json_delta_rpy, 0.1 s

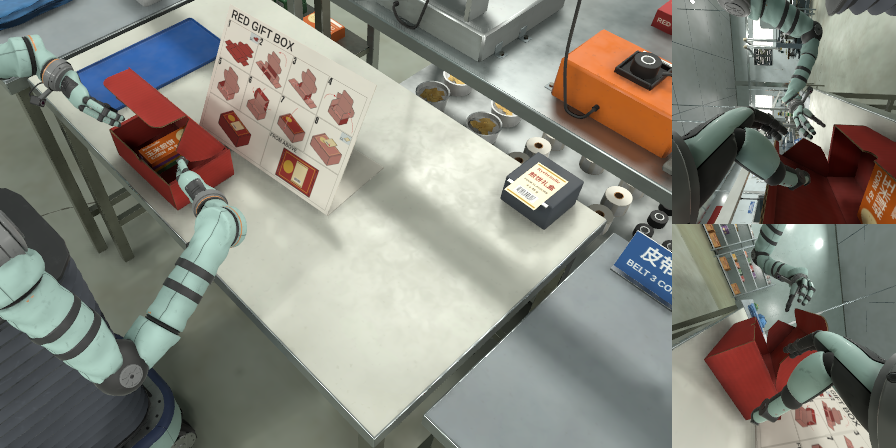R 447 -140 901, 47 53 -70, -4 81 59, 81, tips 12 -10 103, 17 87 105, 3 89 105. L 405 48 996, 56 -49 -67, 31 87 -37, 58, tips 12 -4 104, 17 -74 105, 3 -74 105. Base. Camera 22 -964 1870, 44 44 -78, 70 -72 -1

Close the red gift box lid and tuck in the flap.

{"right": {"position": {"x": 2.9, "y": -1.7, "z": -0.4}, "rotation": {"roll": 1.1, "pitch": 3.7, "yaw": -1.3}}, "left": {"position": {"x": 0.1, "y": -4.1, "z": 4.2}, "rotation": {"roll": 0.0, "pitch": 2.4, "yaw": 1.8}}}
